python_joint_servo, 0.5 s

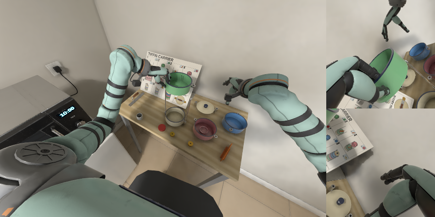R joints 54 41 -35 115 60 -99 78, 535 -111 265, 31 7 -95, 93 20 32, 81, tips 13 -10 103, 18 89 104, 3 90 105. L joints 38 28 3 118 99 -114 30, 469 157 288, 20 -24 -95, -61 73 -31, 0, tips 12 -35 104, 17 -44 105, 2 -45 105. Torso joints 355. Base. Head 20 47. Camera 84 27 594, 61 23 -75, 34 -94 -1
right.servo_j([0.938, 0.719, -0.610, 2.005, 1.051, -1.726, 1.369])
right.gripper.move(0.081)
right.move_thumb(0.013, -0.010, 0.103)
right.move_index(0.018, 0.089, 0.104)
right.move_middle(0.003, 0.090, 0.105)
left.servo_j([0.666, 0.495, 0.048, 2.051, 1.727, -1.984, 0.515])
left.gripper.move(0.000)
left.move_thumb(0.012, -0.035, 0.104)
left.move_index(0.017, -0.044, 0.105)
left.move_middle(0.002, -0.045, 0.105)
torso.move(0.355)
base.move(0.000, 0.000, 0.000)
head.move(0.349, 0.824)

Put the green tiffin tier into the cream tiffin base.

left.servo_j([0.635, 0.466, 0.072, 2.030, 1.747, -1.957, 0.424])
left.move_thumb(0.019, -0.067, 0.085)
left.move_index(0.016, -0.021, 0.092)
left.move_middle(0.005, -0.031, 0.097)
head.move(0.347, 0.823)
